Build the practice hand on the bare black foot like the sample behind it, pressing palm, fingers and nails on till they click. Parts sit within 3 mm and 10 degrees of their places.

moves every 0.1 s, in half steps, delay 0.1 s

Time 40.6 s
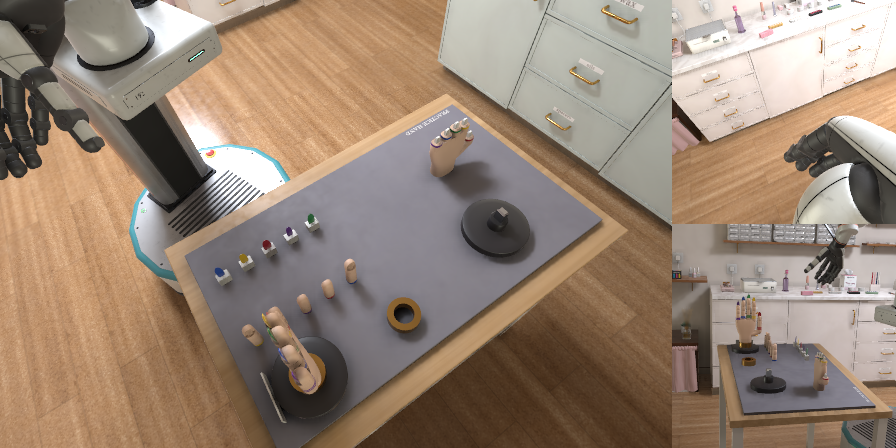C558 R403574332519575437405530508136t521485675i530648677m506649678r482650673l460647646e367477448

hold
Ri499500500m500498500
Ri497500500m500473498r500485502l500497502
Ri494500500m501437479r501441491l502469509
Ri493500499m502423446r502416458l509424494
Rm503445439r503430424l510414454
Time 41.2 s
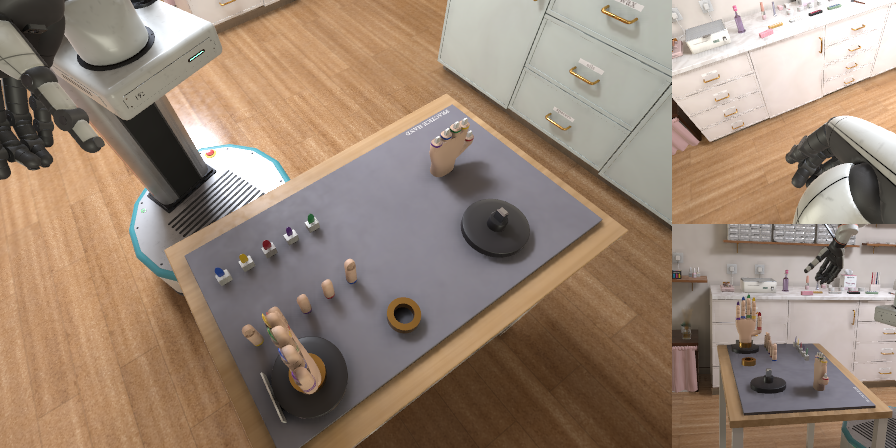C558 R403574332519575437405530508110t521484675i524647677m507584654r483588661l464608655e367477448

Rm502477457r502469435l506446436
Rm501495484r501494470l501486452
Rm500499491r501500497l500501478
Ri500501500m500500493r501500496l501501493
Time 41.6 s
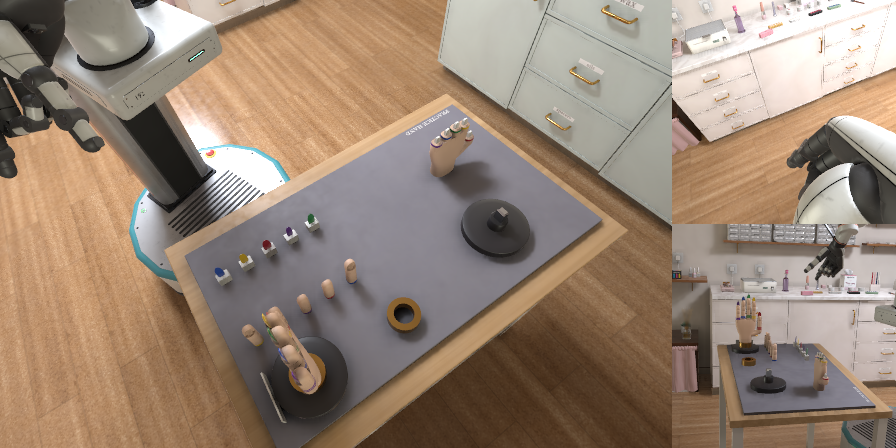C558 R403574332519575437405530508097t521484675i522643678m509562611r485556599l469555590e367477448

R503502500501496502500t500506501i500496500m500500495l501501495
R510504499501490504500t500511501i500490500
R521508497501482510500t500513501i500488500
R531512496502474514500t500513500i500489499
